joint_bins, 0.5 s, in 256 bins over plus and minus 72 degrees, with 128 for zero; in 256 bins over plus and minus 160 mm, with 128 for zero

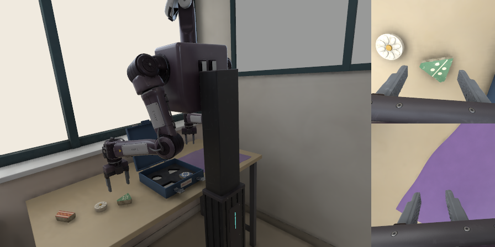R joints 10 1 13 79 27 -88 5, 481 -345 107, 1 0 -100, -71 -71 0, 41. L joints -21 -6 23 107 -38 -85 14, 313 299 94, 0 -1 -100, 1 -100 1, 84. Torso joints 937. Base. Camera -635 640 612, 74 -63 -23, -66 -75 -7

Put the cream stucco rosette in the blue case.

128 128 128 128 128 128 128 95 148 131 155 110 115 126 114 201 128 128 128 128
